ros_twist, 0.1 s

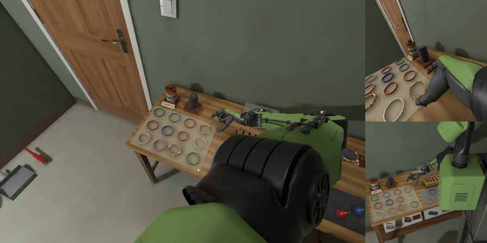R 312 -526 61, 41 62 -67, 84 -55 0, 52, tips 15 1 125, 15 92 126, 6 44 75, -10 40 66. Base. Head -46 54. Camera 101 -53 736, 41 -43 -80, -72 -69 0

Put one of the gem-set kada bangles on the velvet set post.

twist: {linear: {x: 0.038, y: 0.039, z: -0.036}, angular: {x: -0.03, y: 0.03, z: -0.13}}
gripper: {position: 0.052}
thumb: {thumb_x: 0.000, thumb_y: 0.000, thumb_z: 0.000}
index: {index_x: 0.000, index_y: 0.000, index_z: 0.000}
middle: {middle_x: 0.000, middle_y: 0.000, middle_z: 0.000}
ring: {ring_x: 0.000, ring_y: 0.000, ring_z: 0.000}
cmd_vel: {linear: {x: 0.000, y: 0.000}, angular: {z: 0.00}}
head: {pan: 0.00, tilt: 0.00}
